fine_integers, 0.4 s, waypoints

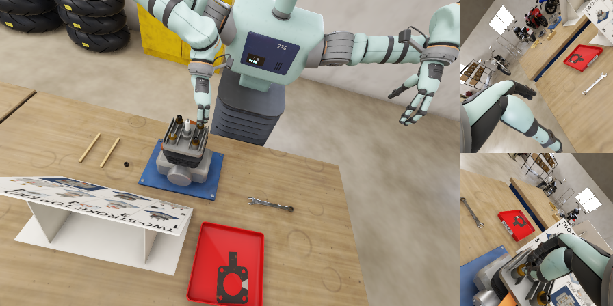R 454 -168 242, 4 1 -100, 98 21 4, 5, tips 13 29 105, 21 47 105, 5 46 105. L 391 329 397, 0 0 -100, -100 0 0, 81, tips 13 10 103, 18 -89 104, 3 -90 105. Base. Camera 871 -115 665, -60 8 -79, -14 97 20
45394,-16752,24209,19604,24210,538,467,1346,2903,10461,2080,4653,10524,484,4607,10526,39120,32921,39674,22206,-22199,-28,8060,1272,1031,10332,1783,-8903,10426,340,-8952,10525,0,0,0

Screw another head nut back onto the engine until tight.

45380,-16773,24082,19598,24206,538,0,1407,4037,10142,1881,4159,10332,497,4075,10275,39115,32919,39675,22211,-22205,-43,8060,1270,1031,10332,1783,-8903,10426,340,-8952,10525,0,0,0
